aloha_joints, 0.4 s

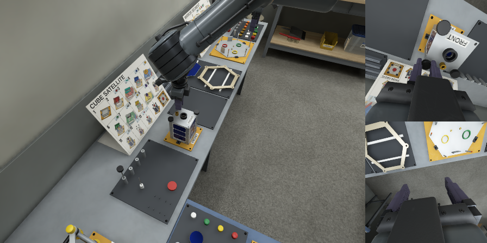R joints -18 103 -44 129 -29 -22 112, 170 -440 278, 0 0 -100, 0 -100 0, 94. L joints 47 44 -94 97 -56 -33 -36, 334 226 152, 0 0 -100, -19 98 0, 23. Torso joints 769. Base. Camera 21 858 862, 27 -59 -76, -90 -43 0
[0.828, 0.776, -1.646, 1.691, -0.981, -0.572, -0.621, 0.25, -0.308, 1.790, -0.773, 2.249, -0.513, -0.393, 1.957, 1.00, 0.769, 0.000, 0.000, 0.000]

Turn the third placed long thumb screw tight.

[0.946, 0.755, -1.811, 1.695, -0.922, -0.518, -1.431, 0.00, -0.308, 1.790, -0.772, 2.249, -0.513, -0.392, 1.958, 1.00, 0.769, 0.000, 0.000, 0.000]
